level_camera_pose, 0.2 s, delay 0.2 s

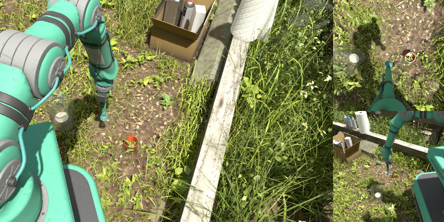R -102 1097 754, -1 100 -1, 99 0 -14, 40. Camera 1257, 12 79 60, 99 -15 0
R475774439499600499599500486040

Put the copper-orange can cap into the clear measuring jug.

R496782432500600499599500486040
